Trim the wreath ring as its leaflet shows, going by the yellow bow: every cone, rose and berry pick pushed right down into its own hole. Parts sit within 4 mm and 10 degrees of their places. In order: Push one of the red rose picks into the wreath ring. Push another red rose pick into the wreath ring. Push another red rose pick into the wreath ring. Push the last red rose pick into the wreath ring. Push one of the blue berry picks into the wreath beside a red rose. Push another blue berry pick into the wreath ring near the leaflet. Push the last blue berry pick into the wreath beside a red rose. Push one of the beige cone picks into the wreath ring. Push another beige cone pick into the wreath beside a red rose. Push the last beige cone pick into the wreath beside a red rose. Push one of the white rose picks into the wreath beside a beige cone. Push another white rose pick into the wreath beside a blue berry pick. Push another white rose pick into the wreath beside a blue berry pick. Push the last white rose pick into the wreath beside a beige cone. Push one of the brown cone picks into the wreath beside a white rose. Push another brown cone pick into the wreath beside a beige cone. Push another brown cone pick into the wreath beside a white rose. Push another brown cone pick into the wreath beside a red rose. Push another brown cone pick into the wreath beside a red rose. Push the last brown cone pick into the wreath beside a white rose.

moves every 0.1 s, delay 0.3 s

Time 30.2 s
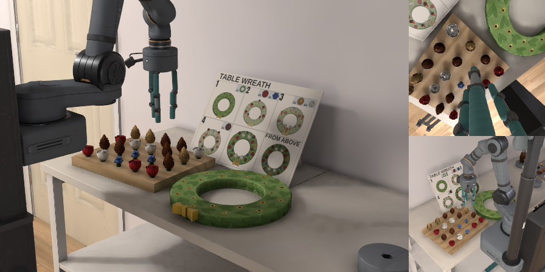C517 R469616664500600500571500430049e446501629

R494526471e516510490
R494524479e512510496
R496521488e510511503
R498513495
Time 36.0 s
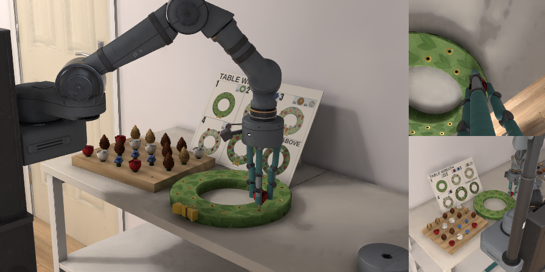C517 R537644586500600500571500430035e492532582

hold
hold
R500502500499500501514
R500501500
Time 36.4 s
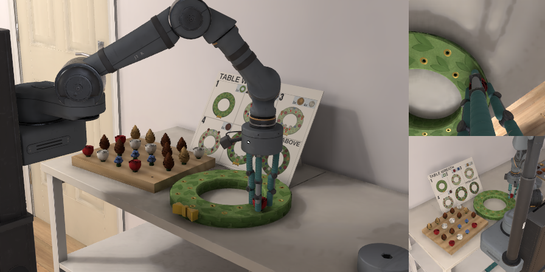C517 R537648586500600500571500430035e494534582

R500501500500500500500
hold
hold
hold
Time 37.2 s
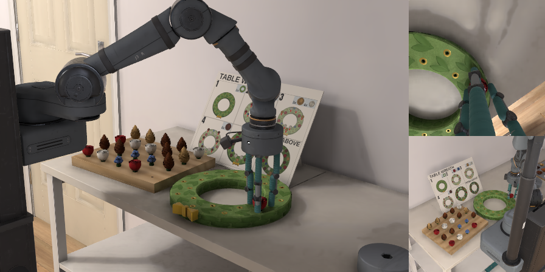C517 R537648586500600500571500430049e494534582

R495465504
R487461510
R475470520
R465483529
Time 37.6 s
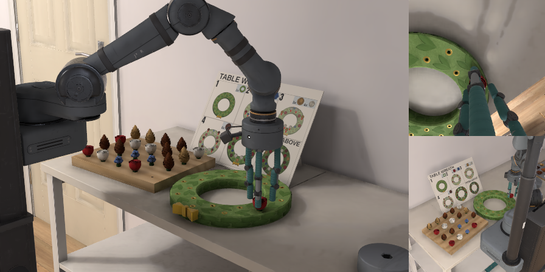C517 R537643586500600500571500430049e492531582

R461494533
R460499533e477487515
R459500533
R458500533
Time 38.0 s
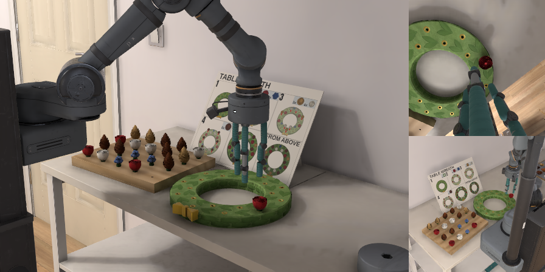C517 R529631592501600500571499430049e481519586

R459500533
R460500533
R459500534
R459500533
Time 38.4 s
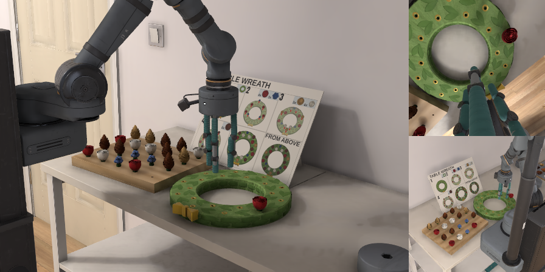C517 R509630608501600500571499430049e471513593

R459500533
R460500533
R460500533
R459500533
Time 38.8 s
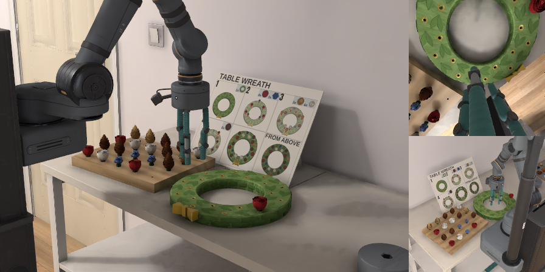C517 R493630621501600500571499429049e462509601

R459501533e482501517
R459501534e482501519
R460502532
R463506531
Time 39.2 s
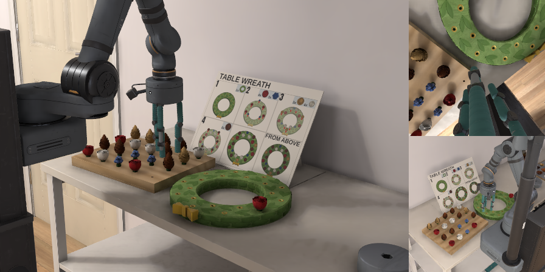C517 R473630637501600499571499430049e454507610

R472511523
R483513514
R492509507
hold
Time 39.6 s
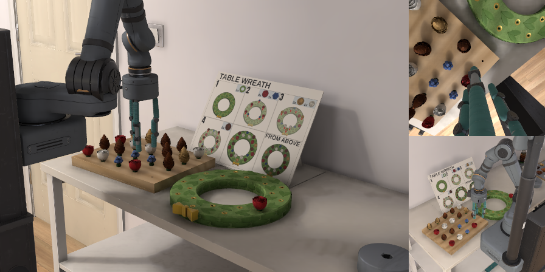C517 R456631650501600499571499429049e446508620

hold
hold
R500508500
R500517500
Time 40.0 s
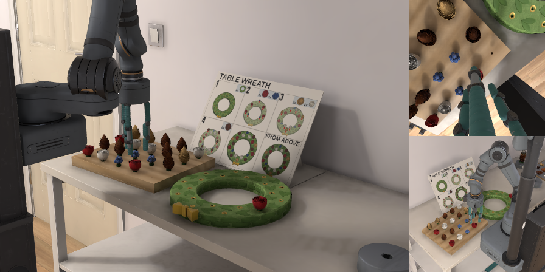C517 R451635654500600499571499430049e445510626

R500522500
R500523500
R500520500501500500500
R500515500501500500481
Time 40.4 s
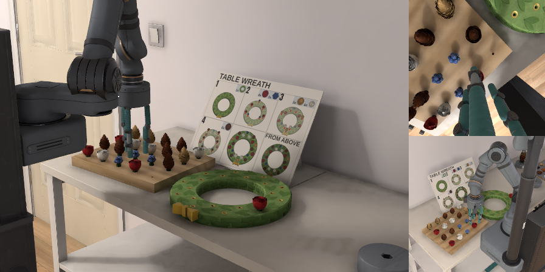C517 R451637654500600500571500429049e446512628

R500509499
hold
R500501500
hold
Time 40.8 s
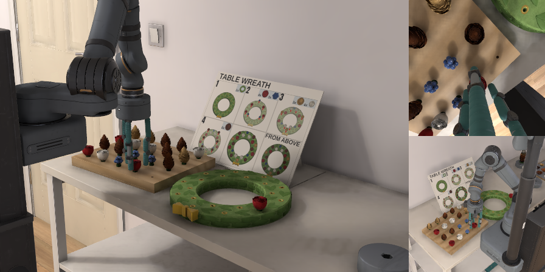C517 R451647654500600500571500429049e447518635

hold
hold
R500500500500500500495
hold
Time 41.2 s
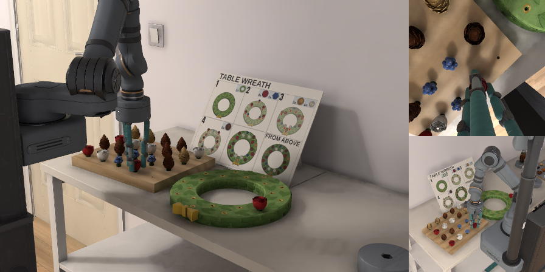C517 R451648654500600500571500429035e447518635

hold
R500490500
R500479500
R502468499
R506460497
R517460492
R530466487
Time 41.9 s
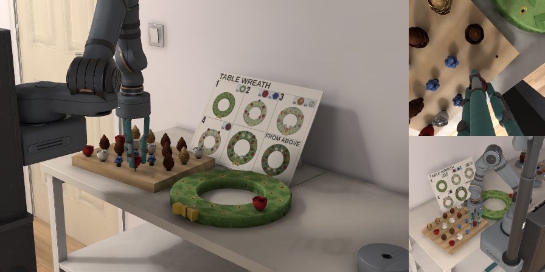C517 R451644654500600501571500429035e446515632

R542479482
R548491479
R550498478
R551500478
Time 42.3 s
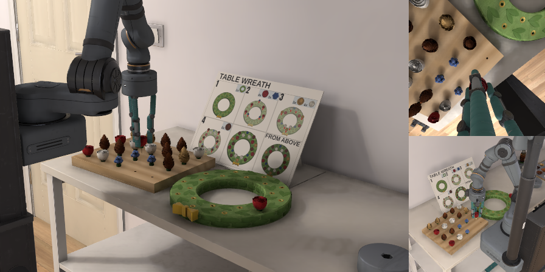C517 R458627651500600501571501430035e447506617

R552501477
R552501477
R551501478
R551500478
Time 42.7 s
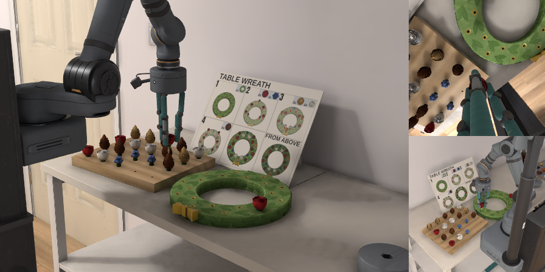C517 R479625642499600501571501429035e456507611

R551500478
R550501478e526516490
R550501478e527518490
R550500478
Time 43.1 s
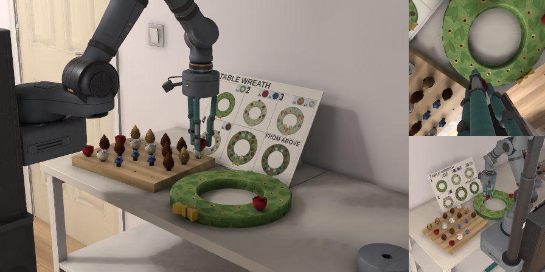C517 R502625633499600501571501429035e467511607

R551501478
R551503479
R549509480
R542517482
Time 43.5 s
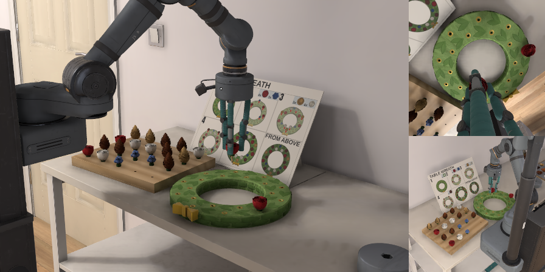C517 R521625625499600501571501429035e480518603

R529522488
R515522494
R505513499
R500505500
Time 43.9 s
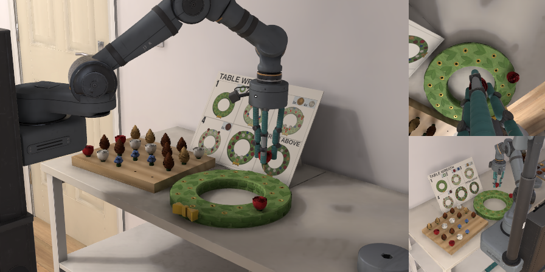C517 R542627616498600501571502429035e494530601

hold
R500500500
R500501501
R499508501
